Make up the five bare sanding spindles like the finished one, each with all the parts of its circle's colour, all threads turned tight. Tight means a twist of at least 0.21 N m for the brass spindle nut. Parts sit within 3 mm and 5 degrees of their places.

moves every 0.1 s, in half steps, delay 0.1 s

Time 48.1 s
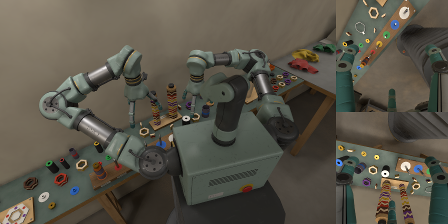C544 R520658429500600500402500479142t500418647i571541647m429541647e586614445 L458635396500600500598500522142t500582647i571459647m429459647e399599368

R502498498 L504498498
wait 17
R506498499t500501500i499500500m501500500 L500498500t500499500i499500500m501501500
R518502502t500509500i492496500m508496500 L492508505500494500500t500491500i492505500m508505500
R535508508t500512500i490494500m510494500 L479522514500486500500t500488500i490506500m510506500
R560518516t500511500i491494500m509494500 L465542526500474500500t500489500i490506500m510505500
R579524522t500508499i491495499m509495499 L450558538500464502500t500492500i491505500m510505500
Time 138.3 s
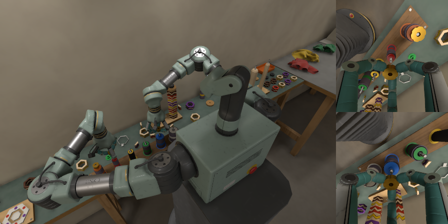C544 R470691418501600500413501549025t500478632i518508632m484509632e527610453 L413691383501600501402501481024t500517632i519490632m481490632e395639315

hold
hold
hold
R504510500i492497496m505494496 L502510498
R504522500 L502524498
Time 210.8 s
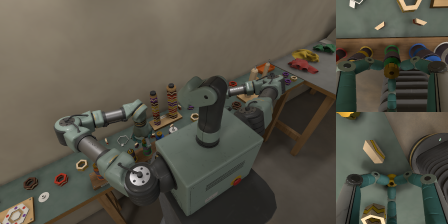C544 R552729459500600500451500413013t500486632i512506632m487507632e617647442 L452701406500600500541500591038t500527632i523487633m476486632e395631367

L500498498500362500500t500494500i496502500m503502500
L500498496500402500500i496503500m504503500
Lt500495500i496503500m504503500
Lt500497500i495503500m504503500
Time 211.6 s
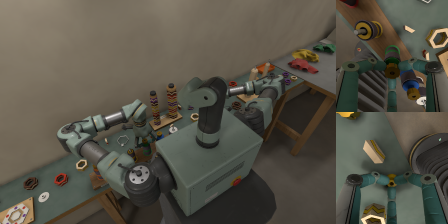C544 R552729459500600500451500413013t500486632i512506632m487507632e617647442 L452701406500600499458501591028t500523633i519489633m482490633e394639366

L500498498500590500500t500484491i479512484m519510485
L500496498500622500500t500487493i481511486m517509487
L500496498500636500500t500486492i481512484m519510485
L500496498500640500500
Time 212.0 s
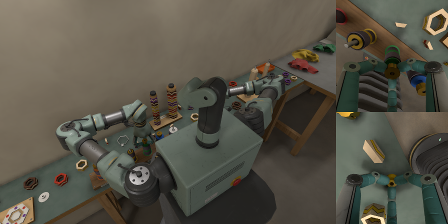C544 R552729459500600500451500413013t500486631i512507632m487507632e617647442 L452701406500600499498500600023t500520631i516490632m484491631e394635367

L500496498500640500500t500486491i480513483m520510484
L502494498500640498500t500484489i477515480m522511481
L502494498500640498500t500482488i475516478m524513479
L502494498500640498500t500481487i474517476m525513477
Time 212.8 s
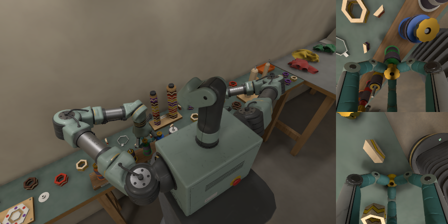C544 R552729459500600500451500413013t500486631i512507632m487507632e617647442 L452702406500600500600500496022t500519631i516489632m483491631e396622368

L502494498500636500500t500482487i475517476m526513477
L502494496500610500500
L502494496500582500500
L502494496500560500500
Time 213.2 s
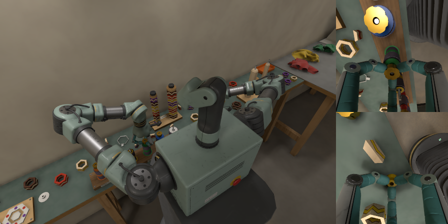C544 R552729459500600500451500413013t500486631i512507632m487507632e617647442 L452702406500600500569500427022t500519631i515489632m483491631e398616369

L502494496500550500500
L502494496500548500500i477519477m527511477
L502494496500546500500
L500494496500546500500
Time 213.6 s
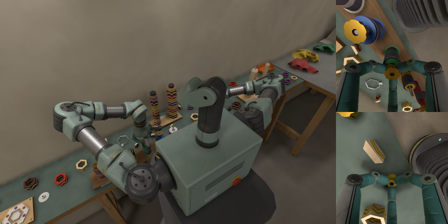C544 R552729459500600500451500413013t500486631i512507632m487507632e617647442 L452702406500600500541500409022t500519631i514488631m482492631e399614370

L500494496500546500500
L500494496500548500500i478520477m528510477
L500494496502548500500
L500494496502548500500
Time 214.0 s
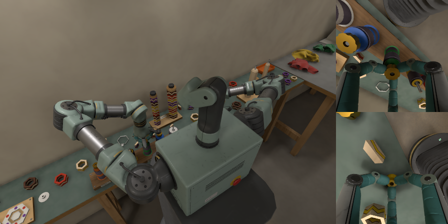C544 R552729459500600500451500413013t500486631i512507632m487507632e617647442 L452702406500600500516500401022t500519631i514487631m482493631e400612370

L500494496500548500500i479521477m529508477
L500494496500548500500
L500494496500546500500
L500494496502532500500i480523477m530507477
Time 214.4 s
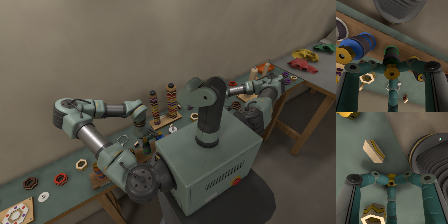C544 R552729459500600500451500413013t500486631i512507632m487507632e617647442 L452702406500600500489500401022t500519631i513487631m482494631e400611370

L500494498500518500500
L502494498
Li480525476m529504478
hold
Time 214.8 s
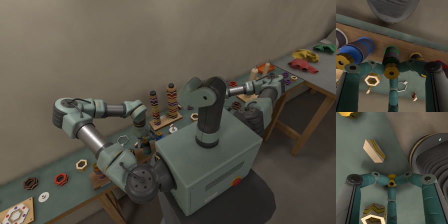C544 R552729459500600500451500413013t500486631i512507632m487507632e617647442 L451702406500600500475500403022t500519631i514486632m484495631e400610370

Li480526476
R502486496 Lt500490494i487515489m516504490
R502470498 Lt500500499i499500500m501500500
R500442498 Lt500501500i500499500m499499500
R500416498 Lt500502500i502499500m499498500
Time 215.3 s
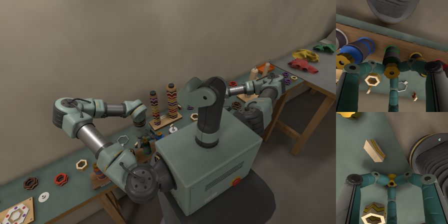C544 R552727459500600500451500413013t500486631i512507632m487507632e617646441 L451701406500600500475500403024t500521632i514485632m482495632e400610370

R491394493e502456504 L502488496t500503500i503500500m499498499
R480378486 L502470496t500506500i507499500m496495499
R459376476 L489452491502492500500t500500499i502501500m501497499
R436386463 L466440482502480500500t500497500
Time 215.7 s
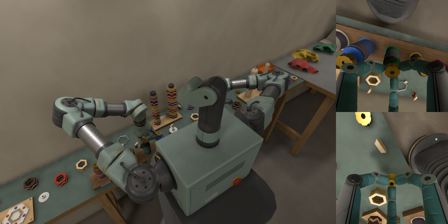C544 R551711459500600501451500413013t500486631i512507632m487507632e619640441 L452700406500600500474500403032t500525632i517484633m478492632e401608370

R412406451 L432442467500460500500i499503500
R393428441 L403454454500442500500t500499501i500503500m501499501
R383452436 L381470444500428500500i501503500
R378470433 L373484439500422500500m501499501
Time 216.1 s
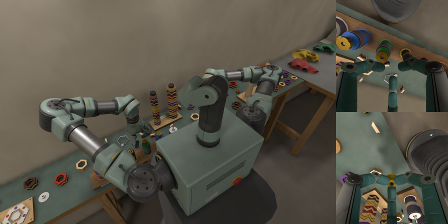C544 R539695452500600500451500413013t500486631i512507632m487507632e609636449 L443690402500600500493500400029t500522632i518486633m480490632e395603359

R376482431 L373492437500420500500
R376486429 L373496437498420500500m501499500
R376488429 L373498437498420500500m500499500
R378488429 L373498437500422502500e469536381
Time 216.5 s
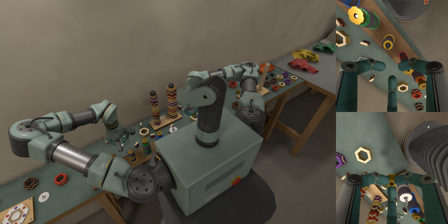C544 R517691441500600501451501413013t500486631i512507632m487507632e585636458 L421689392501600500538500408029t500523632i519488633m481489632e384605337

R378490431 L373498437500422502500e476540386
R376488431 L373498439500420502500e483542395
R376488431 L373496439500420500500e490544407
R376488431 L373498439498422502500e495540416
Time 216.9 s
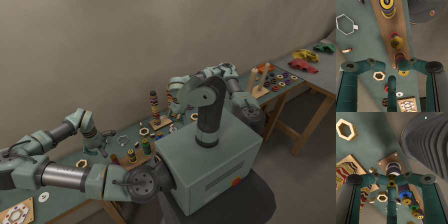C544 R496689429500600500451501413013t500486631i512507632m487507632e558638461 L399689382500600500576500435029t500523632i519488633m480489633e380611316

R378490433 L373502439498424502500
R380490432 L375508441498426502500
R380492432 L375512441500430502500
R380494430 L377520441500434502500
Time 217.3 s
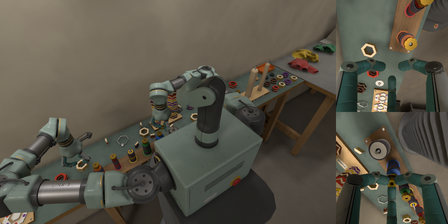C544 R474688418501600500451501413013t500486631i512507632m487507632e532637456 L377689372500600500597500475029t500523632i519488633m480489633e379618302

R378496431 L377526441500438502500
R378496431 L379532440498442500500
R382498434 L379538442500446502500
R391500437 L381544444500450502500
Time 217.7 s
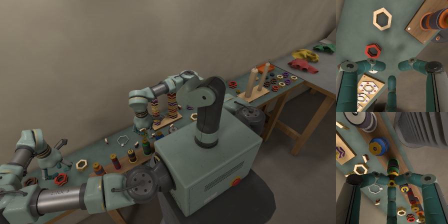C544 R453687406500600500451501413013t500486631i512507632m487507632e511636445 L355694362501600500599499513029t500523632i519488633m480489633e380622296

R408500445 L388546448500456502500
R427500455 L396544451500460502500
R452498469 L411538457500466502500
R476498484 L430530465500474502500
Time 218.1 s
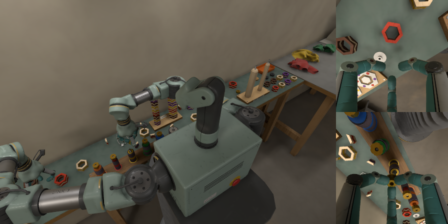C544 R436688396501600500451501413013t500486631i512507632m487507632e496635433 L335702353501600500592499540029t500523632i519488633m480489633e379626299

L453520477498482502500
L478508486
R504498500
hold
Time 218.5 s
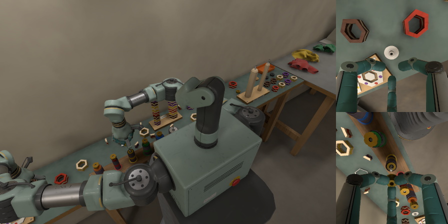C544 R432688394500600501451500413013t500486631i512507632m487507632e493634430 L325707348501600500586500551029t500523632i519488633m480489633e378629305

hold
hold
L504496500
R506498501 L506496501
L508494501
